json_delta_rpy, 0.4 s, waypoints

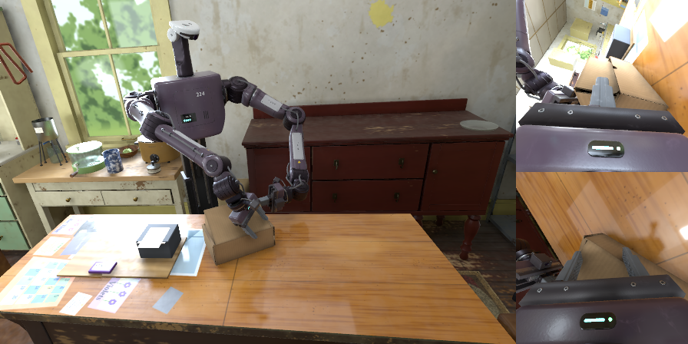R 640 45 101, -1 48 -87, 48 -77 -43, 69. L 508 79 112, 2 -100 0, -22 0 -97, 0. Base. Camera 1502 -284 743, -84 33 -42, 40 92 -7

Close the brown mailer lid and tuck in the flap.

{"right": {"position": {"x": -1.0, "y": 0.3, "z": -6.7}, "rotation": {"roll": -0.8, "pitch": 0.0, "yaw": 0.0}}, "left": {"position": {"x": 1.5, "y": 0.5, "z": -7.0}, "rotation": {"roll": 0.2, "pitch": -2.9, "yaw": 0.1}, "grip": 0.02}, "base": {"forward": 0.1, "left": 0.0, "turn_left": 0.0}}
